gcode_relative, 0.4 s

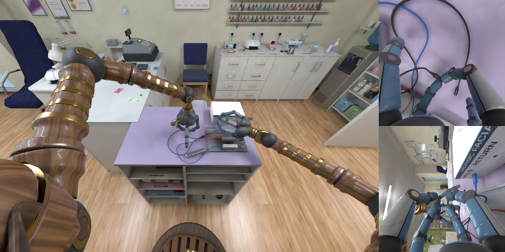R 748 -78 130, 44 90 0, -64 31 -70, 35, tips 0 -27 179, 27 0 179, 0 27 179, -27 0 179. L 697 126 32, 1 -1 -100, -12 99 -1, 4, tips 0 11 162, 122 0 174, 1 -12 162, -119 0 175. Base. Camera 118 13 701, 68 12 -72, 17 -98 0

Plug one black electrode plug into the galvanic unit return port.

T1 G91 G1 X0.4 Y0.5 Z-0.1 A0.0 B0.0 C0.0 S34.0
T2 G91 G1 X8.2 Y-30.4 Z39.9 A-20.4 B-2.3 C5.9 S0.0
T2 M100 (index) -4.4 0.0 1.9
T2 M100 (ring) 1.3 0.0 1.0
